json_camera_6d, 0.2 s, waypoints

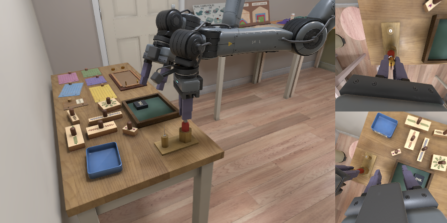R -53 -92 763, -28 95 12, -82 -30 49, 60. L 54 6 699, 2 87 50, -24 -48 84, 17. Base. Camera 463, -3 -86 -50
{"right": {"position": [-0.053, -0.092, 0.763], "rotation": [-0.501, -0.042, -0.864, -0.819, -0.301, 0.489], "gripper": 0.060}, "left": {"position": [0.054, 0.006, 0.699], "rotation": [-0.970, 0.140, -0.197, -0.241, -0.479, 0.844], "gripper": 0.017}, "base": [0.000, 0.000, 0.000]}

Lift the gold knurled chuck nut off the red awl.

{"right": {"position": [-0.053, -0.092, 0.763], "rotation": [-0.501, -0.042, -0.864, -0.819, -0.301, 0.489], "gripper": 0.060}, "left": {"position": [0.055, 0.002, 0.697], "rotation": [-0.970, 0.140, -0.197, -0.241, -0.479, 0.844], "gripper": 0.000}, "base": [0.000, 0.000, 0.000]}
